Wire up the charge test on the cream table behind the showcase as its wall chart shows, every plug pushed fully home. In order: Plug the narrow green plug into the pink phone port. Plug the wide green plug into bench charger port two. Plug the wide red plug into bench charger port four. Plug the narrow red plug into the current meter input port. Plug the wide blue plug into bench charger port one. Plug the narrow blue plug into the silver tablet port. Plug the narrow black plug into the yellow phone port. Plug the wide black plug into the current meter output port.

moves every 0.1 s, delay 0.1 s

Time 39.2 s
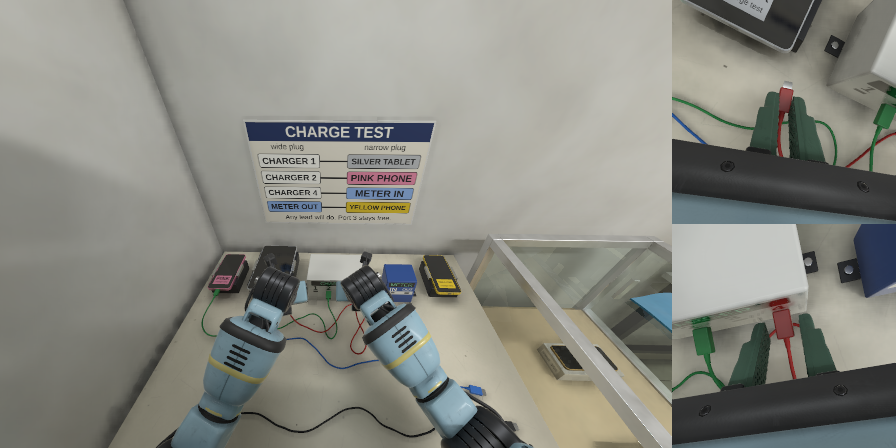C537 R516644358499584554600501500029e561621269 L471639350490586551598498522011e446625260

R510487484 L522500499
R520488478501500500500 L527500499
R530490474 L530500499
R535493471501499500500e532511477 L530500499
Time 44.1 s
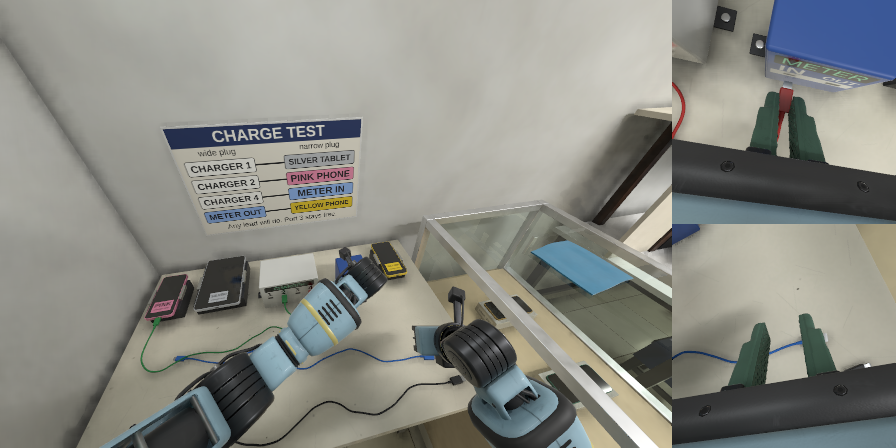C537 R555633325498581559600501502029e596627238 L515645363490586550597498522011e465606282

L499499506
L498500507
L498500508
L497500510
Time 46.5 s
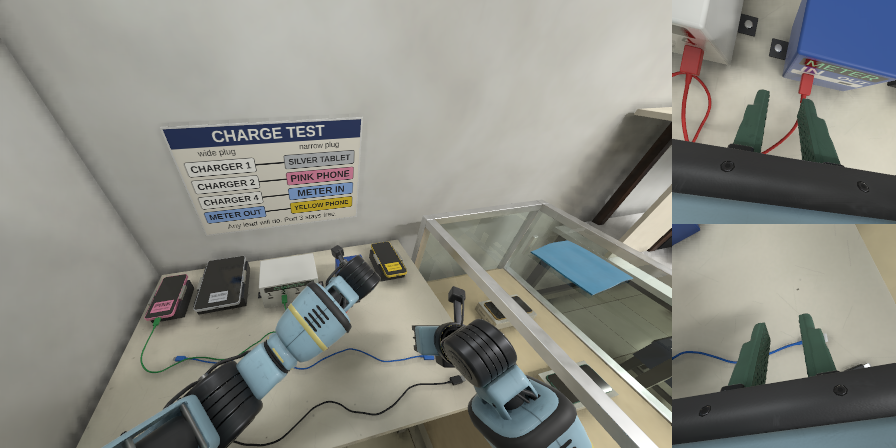C537 R555633325498581559600501502029e596627238 L508639358489585551597498523028e460610280

L452494474501497501500e459520482
L450494474502497501500e457517481
L451494474502497501500e458514479
L451495474501497501500e460512478
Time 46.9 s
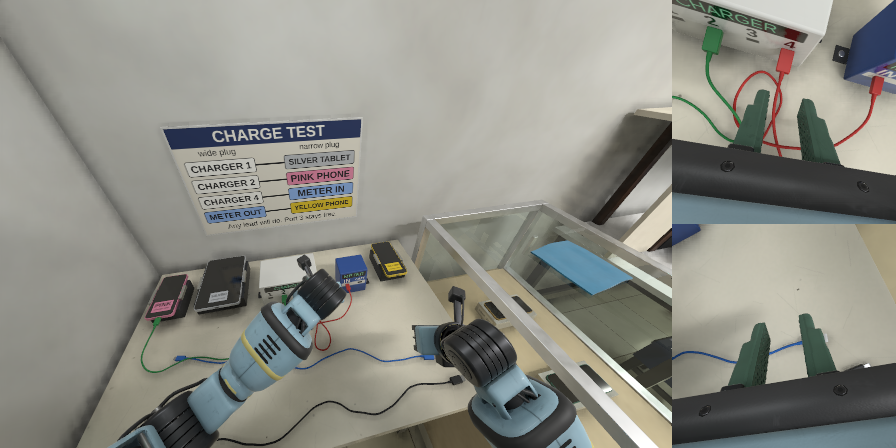C537 R556633325498581559600501502029e596627238 L488636346486583553596498527028e443618272

L450495474501497501500e460509477
L451495474501497501500e461507475
L453494475501496501500e462503475
L456495477501497501500
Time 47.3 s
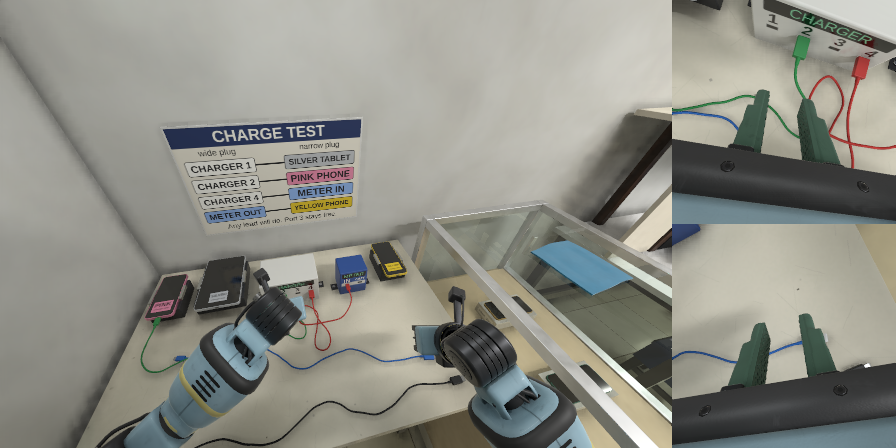C537 R555633325498581559600501502029e596627238 L467633334483582554595499531028e426623261

L467496483501498500500
L478498489501498500500
L490499495
hold
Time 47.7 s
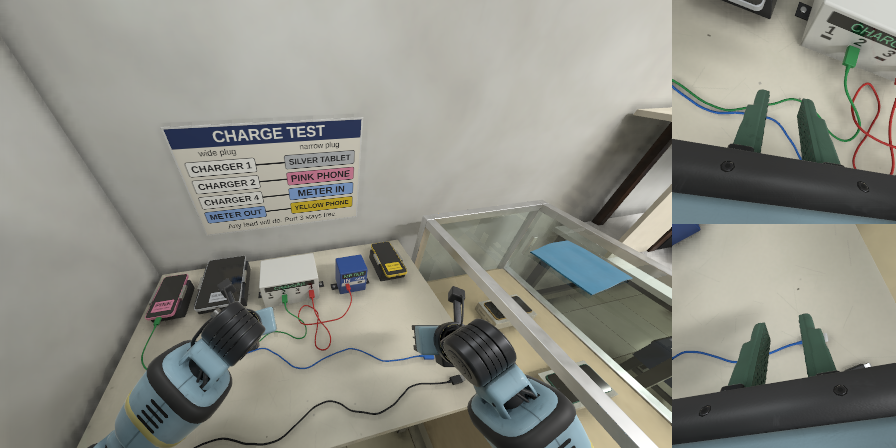C537 R556633325498581559600501502029e596627238 L454632328482581555594498534028e414623252

hold
B500500502
B500499511
B500499528
B499498544
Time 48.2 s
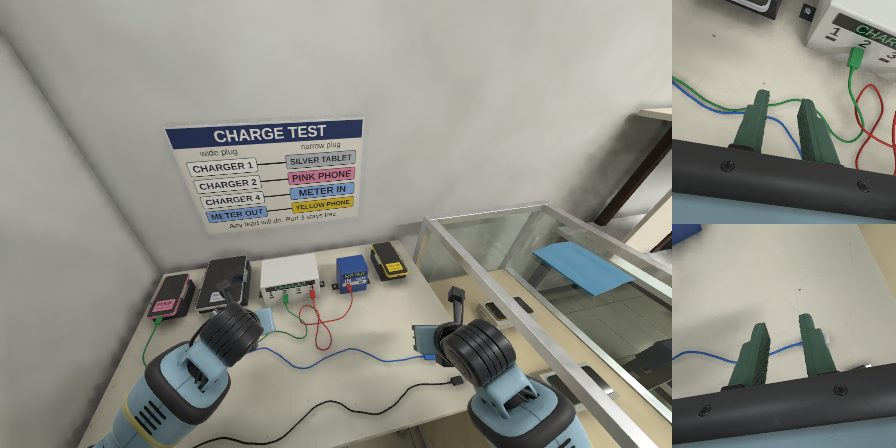C537 R556633325498581559600501502029e596627238 L454632328481581555594498534028e413623252

B499497554
B499497555
B499497547
B499498531
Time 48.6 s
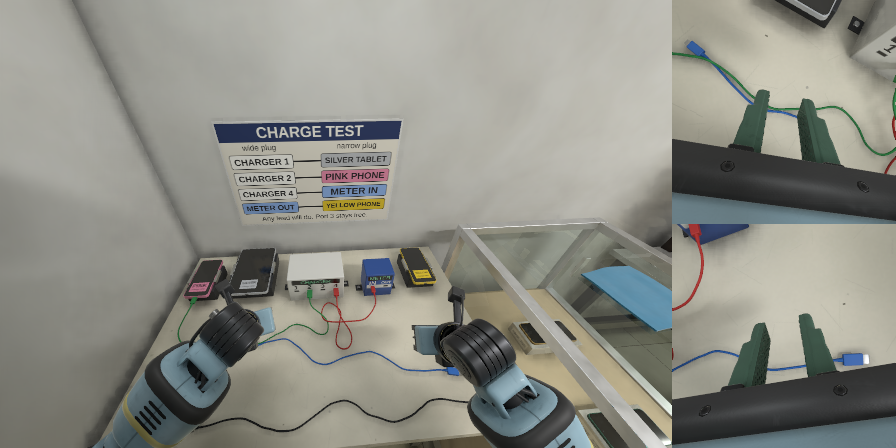C537 R555633325498581559600501502029e596627238 L454632328481581555594498534028e413623252

B500500513
hold
L499500501
hold
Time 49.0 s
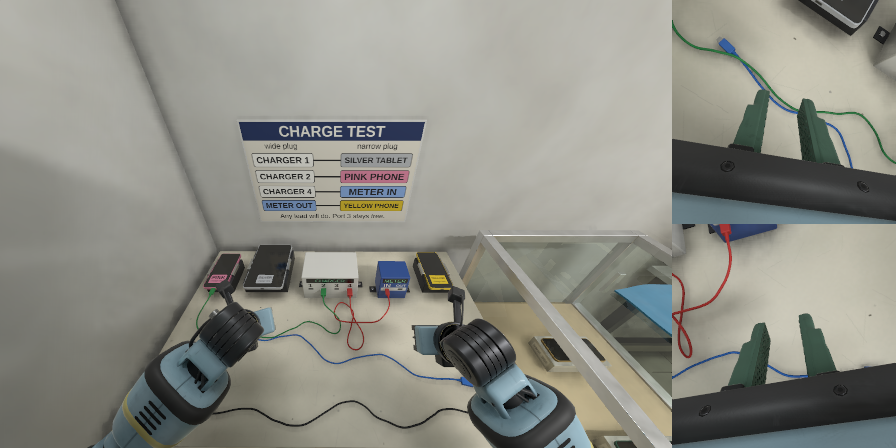C537 R555633325498581559600501502029e596627238 L454632328481581555594498534028e413623252

hold
hold
hold
R502501499500503500505 L498501501500498500506
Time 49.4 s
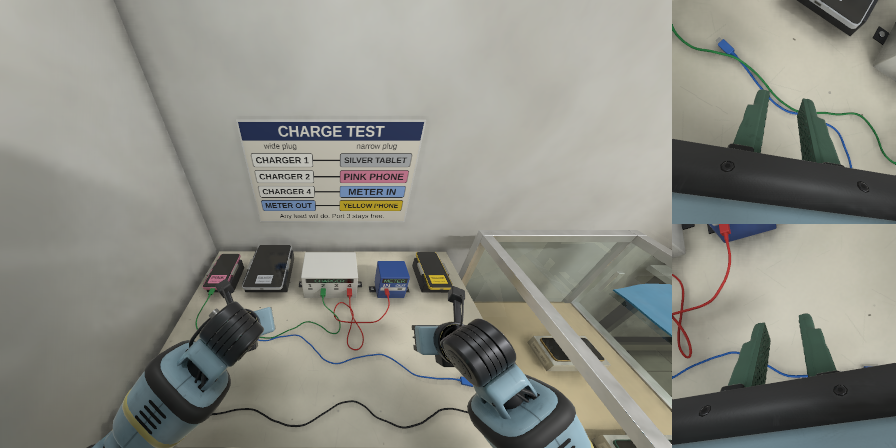C537 R555633325498581559600501502029e596627238 L454632328481581555594498534028e413623252

R504503498500506500500 L496502502500496500500
R507505496500510500500 L492503503500493500500
R510506494500514500500 L489504505501490501500
R511506493500517500500 L487506506501489501500
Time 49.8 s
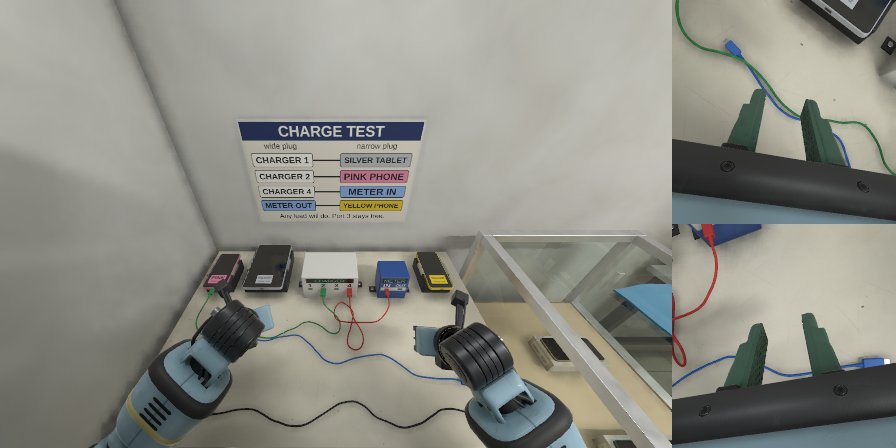C537 R558635324505581559599501490034e594628236 L451633329477581553591498542034e414623252

R512507493500518500500 L487506506501488501500
R512508492500518499500 L487506505500488500500
R512507492500518499500 L487505505500488500500
R511507492500517500500 L487505506501488501500
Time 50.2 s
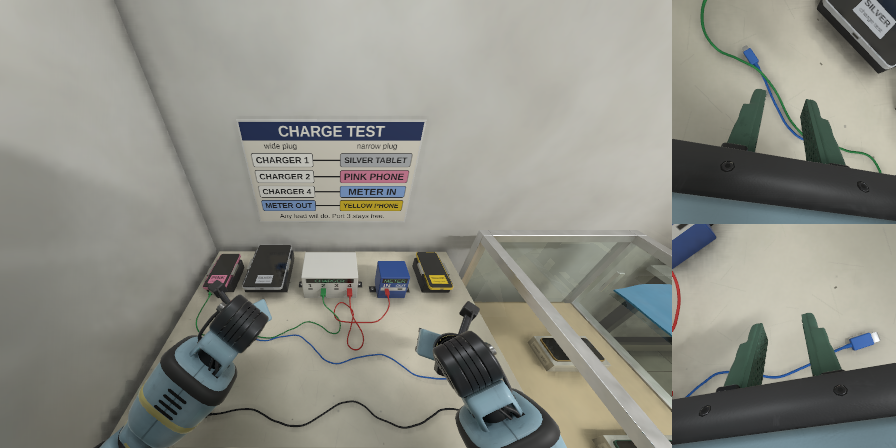C537 R563638321521581555593501464034e589630233 L446636332467581549582499557034e416624253

R512508492500517500500 L487506506501488501500
R512507492500518500500 L487505505500488501500
R512507492500518499500 L488505505500488501500
R511507491500518499500 L488507505501488501500
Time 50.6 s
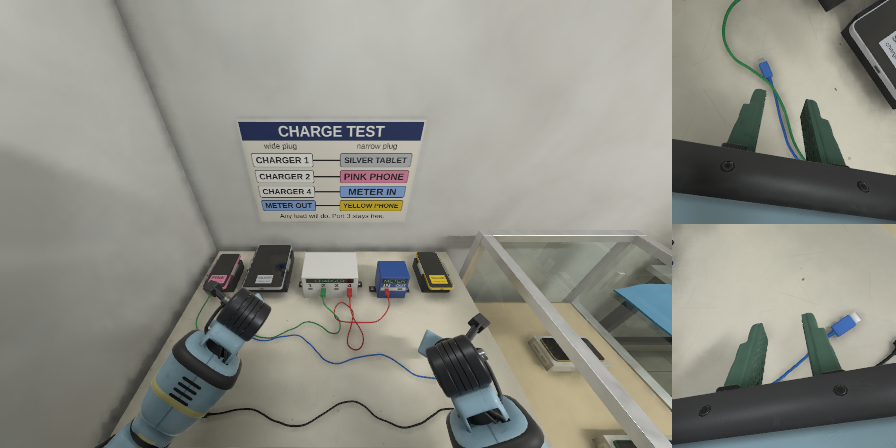C537 R569641317534581547580502440034e582631230 L440638334457580542570499572034e419624255

R511507491500518500500 L488509505501488500500
R511507491500517500500e482502496 L487510505501488500500
R510508491500517500500e475502494 L487510505501488501500
R510508491500518500500e470501495 L488511505500488501500
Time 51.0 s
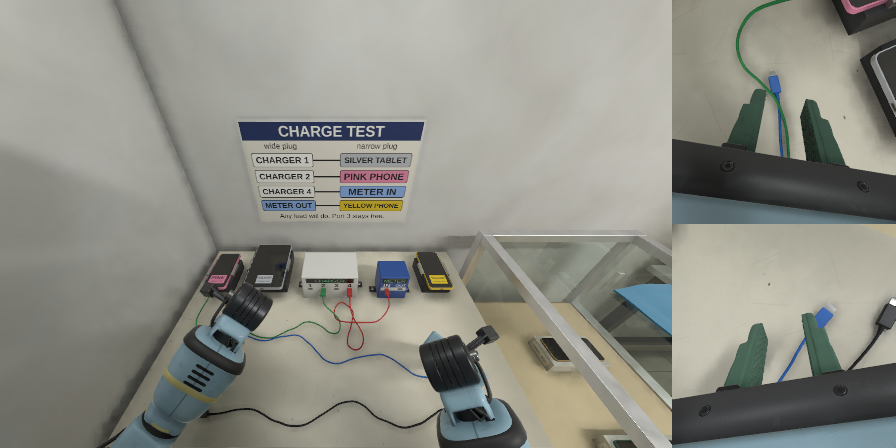C537 R574645313546581536561501421034e576632228 L434642336450579534555499584034e422624256

R510507491500518500500e470500497 L488511505500489501500
R510507491500517499500e477500499 L488511505501489501500
R509507492500516499500e487500501 L490510504501489500500
R507504494500512500500e497500503 L492507503500492500500
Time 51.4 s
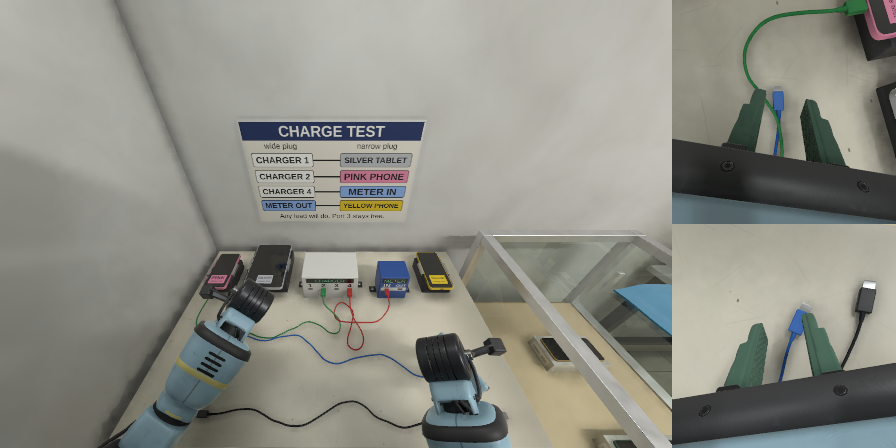C537 R578648309554581523538501407034e564632227 L429647338443579525539499592034e425624258

R505502496500507500500e503500503 L495503502500495500500
R503502498500503500500e503500501 L498502500
Re501500501
L500500500
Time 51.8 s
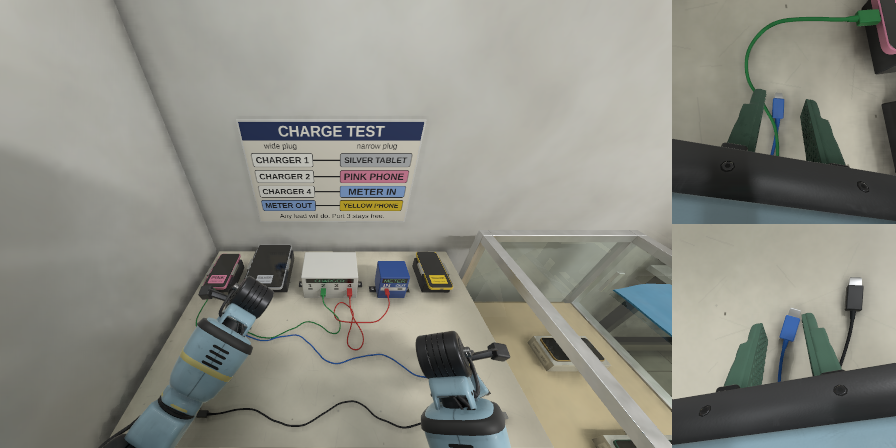C537 R580649308556581518529501404034e563633228 L427649339442579521533499594034e427624260

hold
L499500501500499500500
R500501500500502500500 L493503505500496500500
R500502500500504500500 L488507510500492501500
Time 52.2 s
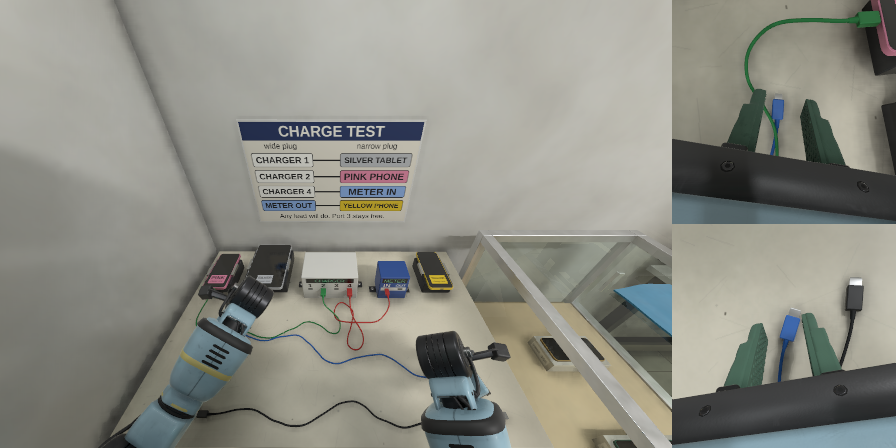C537 R580649308556581518529501404034e563633228 L426649340442579521532499595034e427624260

R501504500500506500500 L486510511500492501500
R501504500500507500500 L487512510501493500500
R501504499500507500500e500500505 L492512505
R501505499500507500500e503500505 L497510500500499500500
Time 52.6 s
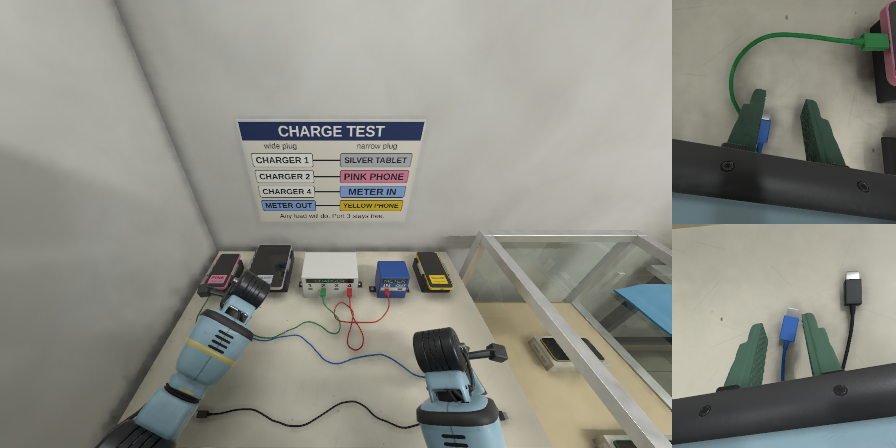C537 R580651308557581512519501402034e561632229 L421654344439578514521499598034e428622264

R502505499500507500500e500500505 L499506494
R501504500500507500500e497500505 L499502491
R500504500500506500500e500500505 L501500489
R500504499500505500500e503500503 L504500489
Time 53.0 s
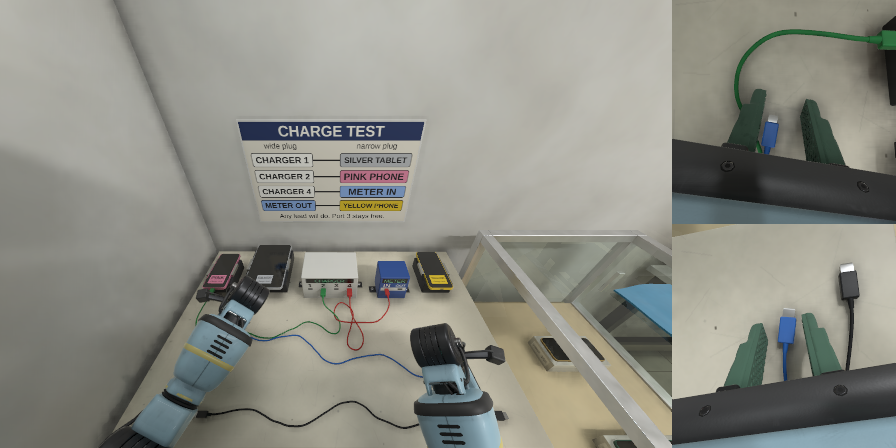C537 R581653308558581506509501400034e561632232 L420656341439578514521499598034e428623262

R501505499e503500501 L509500492
R501505500 L512500496e503500500
R501505500 L513501498
R500504500 L512501499
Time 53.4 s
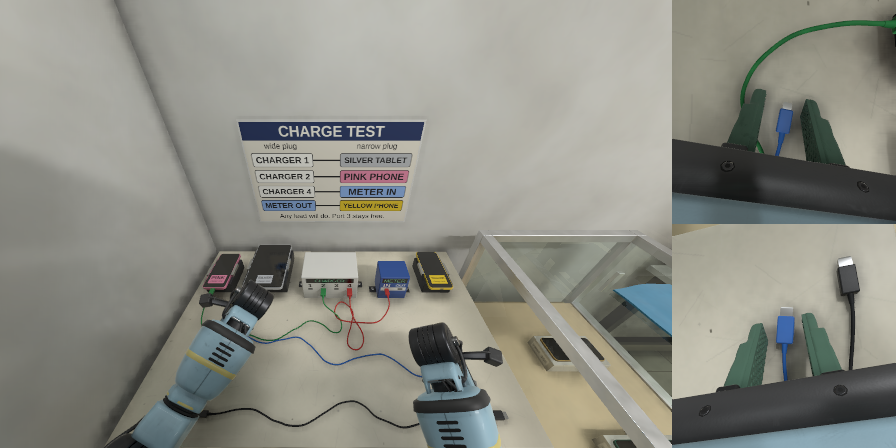C537 R581655308558581504506501400034e562632233 L424656339439578514521499598034e428624260

R500504500 L509501500
R500503500 L507502500
R500502500
hold
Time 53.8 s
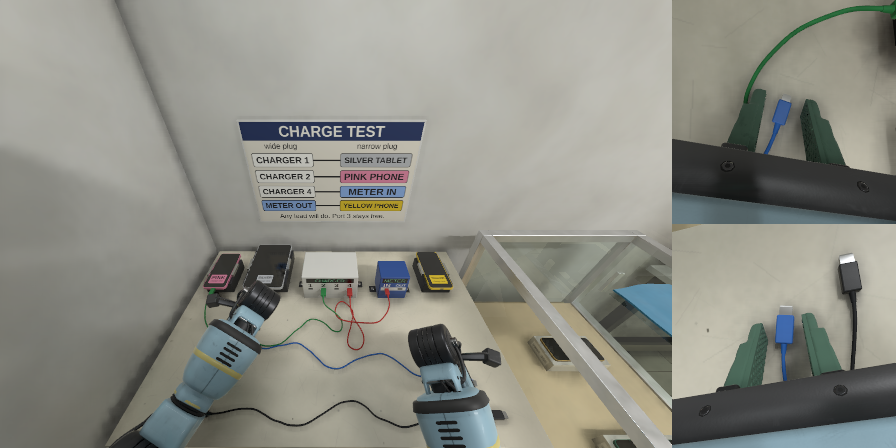C537 R581656308558581504506501400034e562632233 L427656339438578514520499598034e430624261

R500502500500500500500
hold
L503502500500501499500
L505501499500508499500
L507500498500515499500
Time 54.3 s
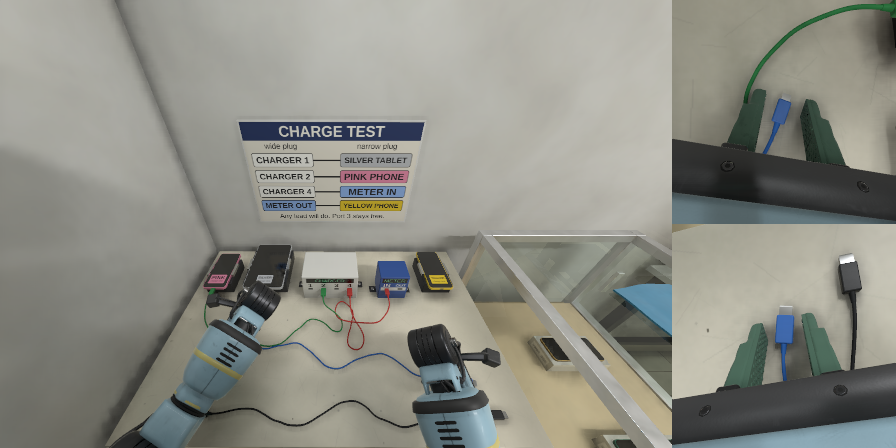C537 R581656308559581504506501400033e562632232 L428656339439578515523499597034e431624261

L505501498500511499500
L502502499
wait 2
L502501499
L503500499
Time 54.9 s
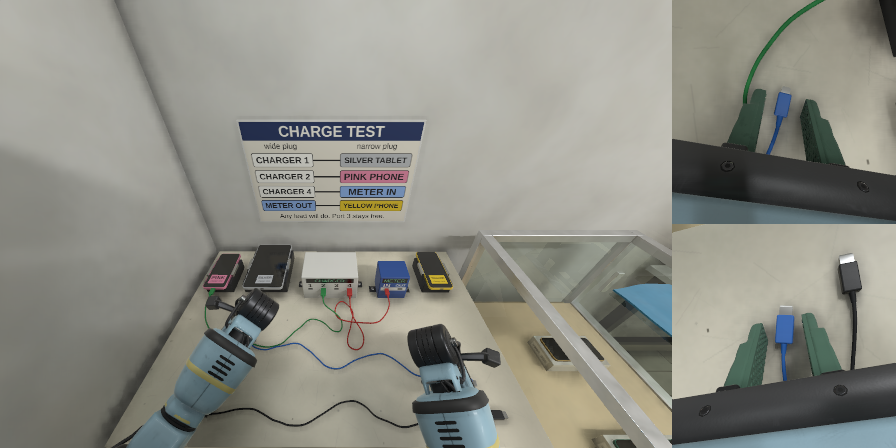C537 R581656308559581504506501400034e562632232 L429656338441578523535498594034e427625257

L503501499
R500501500
L501502500
R500501500500500500466 L501502500499500499466
hold
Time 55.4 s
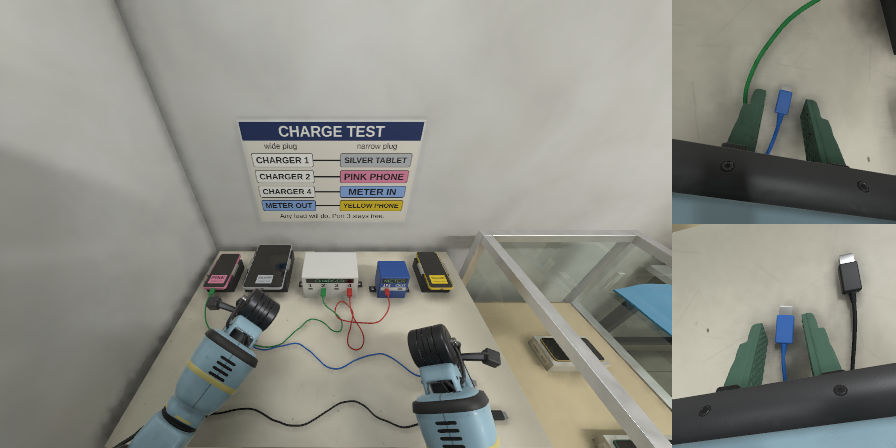C537 R581656308558581504506501400034e562632232 L430656338441578523535499594034e428625257

hold
hold
hold
hold
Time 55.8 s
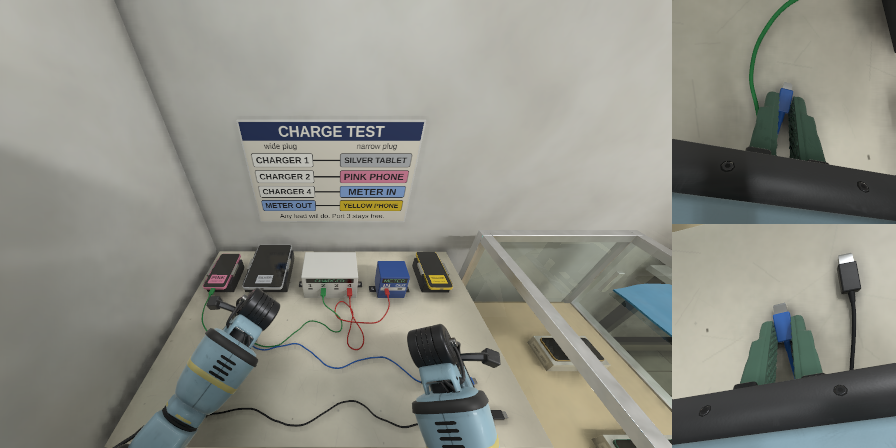C537 R581656308559581504506501400015e562632232 L430656338442578523535499594011e428625257

R500499501 L499499500500500500500
R500496501 L499493501500501500500
R497491503500497500500 L500484503500503500500
R492487505500492500500e495500500 L501477505499506501500
R487487508500488500500 L501475506496509502500
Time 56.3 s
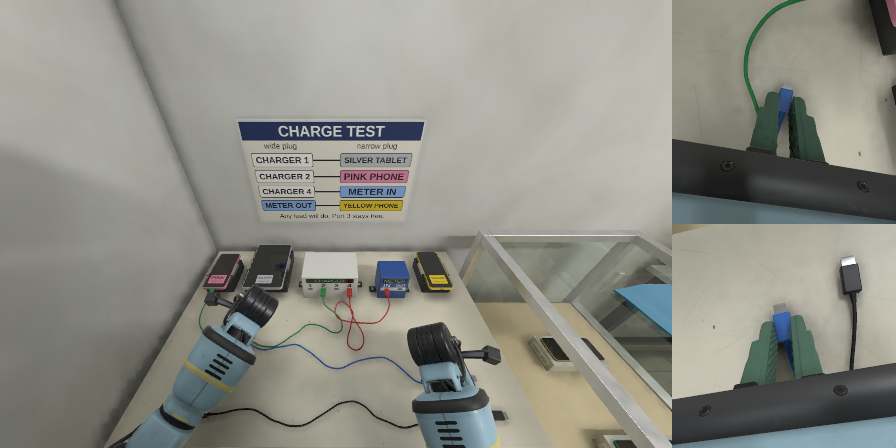C537 R580653308558581506509501400015e562632233 L430651338443578525538499592011e427625258

R482490511500484500500 L500477508492509502500
R480492513500482500500 L499480510490509502500e494488521
R478494514500482500500 L499485510489509501500
R475494515500482500500 L500489510490510499500
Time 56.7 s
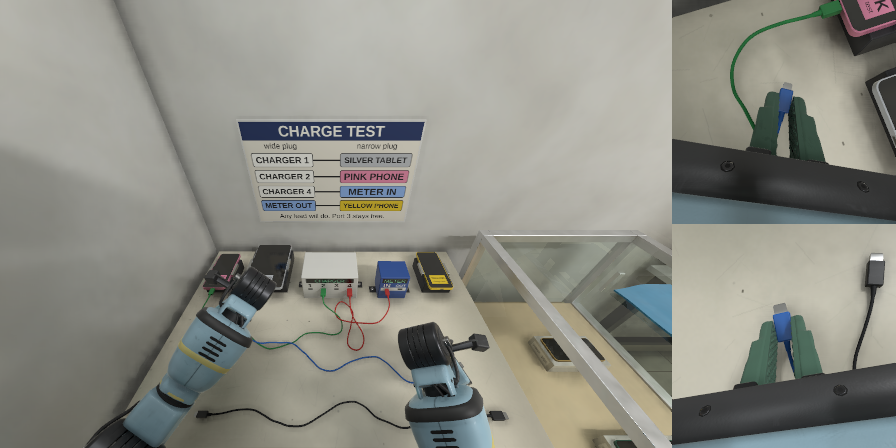C537 R572649313555581521533501406015e561632233 L430641342444579523551511585011e424621264

R471493517500481500500 L502492509492512496500
R468493518500481500500 L503496508494514494500
R465494519500482500500e501498513 L504498508497514492500
R464494520500482501500e504498518 L504499507500514491500
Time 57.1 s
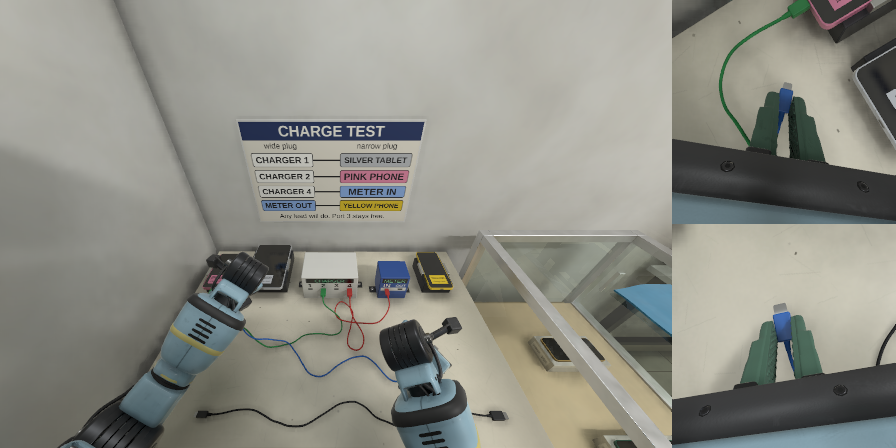C537 R558645320548580535558501419015e561632235 L431638346454585524567516572011e422618269

R464493520500482501500e501497517 L505500506502515492500
R463494519500481500500e496497516 L505501505503515493500
R463493520500481500500e494496516 L506499505504515494500
R463495519499481500500e493496516 L506502504504515495500
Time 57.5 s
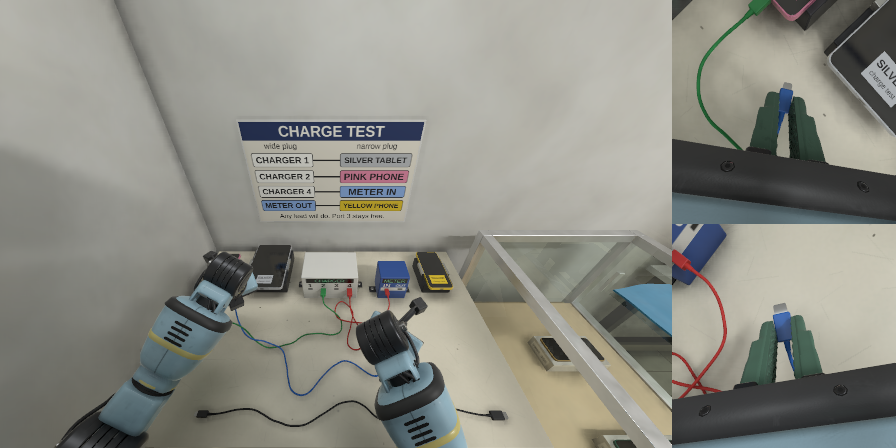C537 R542642329536580548579501438015e561631243 L433638348471589536583505555011e418618266

R462493520500482501500e492495517 L506500505506515496500
R459495521500482501500e491494518 L506502504506516497500
R456496522500482500500 L506502505507516498500
R454498523500481500500 L506502504508515500500
